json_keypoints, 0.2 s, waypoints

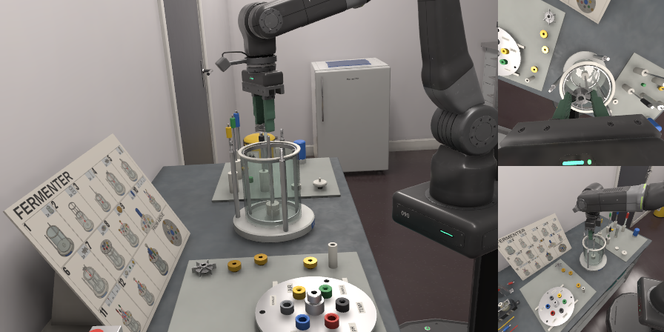R 506 -174 260, 1 1 -100, -1 -100 -1, 35. Base. Camera 985 719 512, -41 -85 -32, -89 46 -8
{"arm": {"points": [505.4, -174.1, 380.3, 506.7, -145.8, 260.5, 506.1, -201.2, 260.2]}, "base": [0.0, 0.0, 0.000]}

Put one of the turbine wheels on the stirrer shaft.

{"arm": {"points": [492.5, -187.0, 380.0, 493.3, -161.7, 260.0, 492.8, -211.7, 259.9]}, "base": [-0.1, 0.3, 0.000]}
